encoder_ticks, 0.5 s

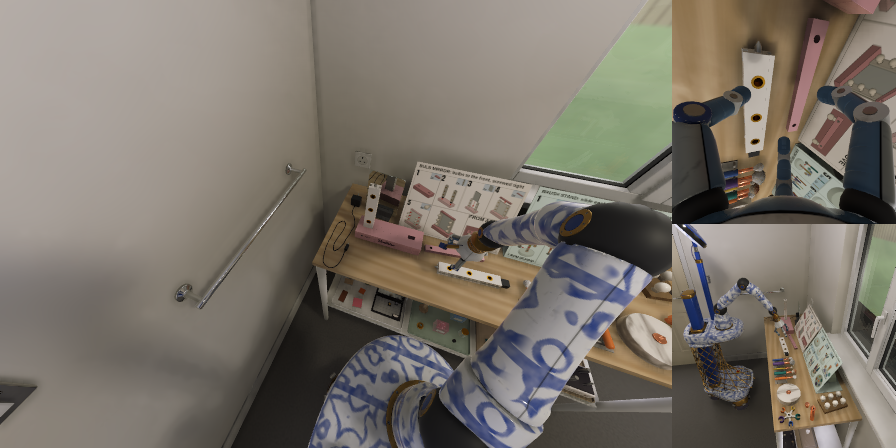R joints 21 40 14 107 -24 14 25, 595 -76 102, 36 -1 -93, 90 -24 35, 83, tips 0 -50 147, 43 25 147, -43 25 146. Torso joints 569. Base. Head 22 50. Camera 12 179 809, 60 24 -76, 38 -93 0
2284,2508,2211,3264,1780,2206,2330,83,0,-50,147,43,25,147,-43,25,146,569,0,0,2048,2299,2616

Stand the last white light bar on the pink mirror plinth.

2390,2639,2298,3063,1726,2469,2068,83,0,-50,147,42,24,147,-42,24,147,569,0,0,2048,2299,2616
